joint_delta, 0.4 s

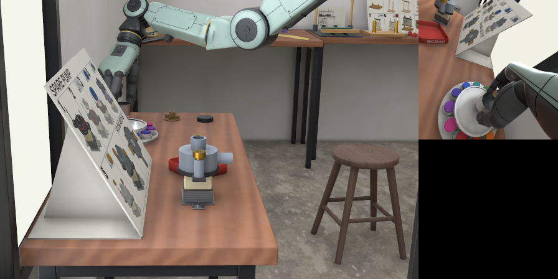R joints 23 44 55 37 -100 -88, 704 -136 86, 1 0 -100, 32 95 0, 30, tips 20 22 149, 20 91 150, 8 52 90, -13 48 80. Torso joints 647. Base. Camera 331 1424 466, 9 -96 -28, -100 -10 2

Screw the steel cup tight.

R497522458498489461501t500500500i500500500m500500499r500500499 B500500500
